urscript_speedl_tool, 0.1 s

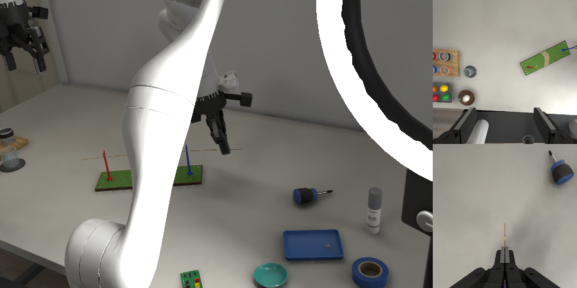R -33 573 1037, 20 98 0, 0 0 -100, 0. L -457 345 1053, 0 100 0, 89 0 -46, 85. Camera 656, -4 48 88, 100 9 0

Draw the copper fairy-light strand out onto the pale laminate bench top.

speedl(in_tool([0.201, 0.002, 0.053, 0.00, 0.00, 0.00]), a=5) # right
rq_move(254) # right
speedl(in_tool([0.000, 0.000, 0.000, 0.00, 0.00, 0.00]), a=5) # left
rq_move(0) # left
